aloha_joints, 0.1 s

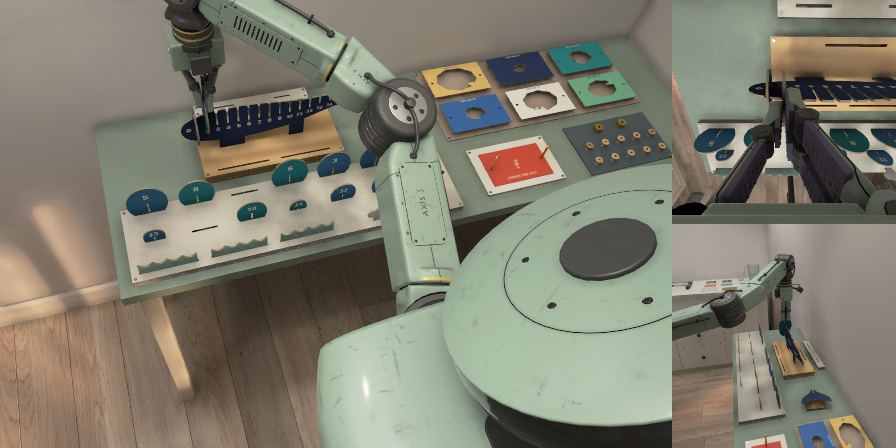R joints 17 103 -79 65 98 -105 -129, 814 179 150, 0 -1 -100, -1 -100 1, 2. Torso joints 555. Base. Camera 48 266 971, 47 -24 -85, -31 -94 9
[0.292, 1.804, -1.384, 1.142, 1.708, -1.840, -2.245, 0.02, 0.555, 0.000, 0.000, 0.000]

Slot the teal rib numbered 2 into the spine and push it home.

[0.301, 1.779, -1.390, 1.166, 1.692, -1.824, -2.237, 0.00, 0.555, 0.000, 0.000, 0.000]
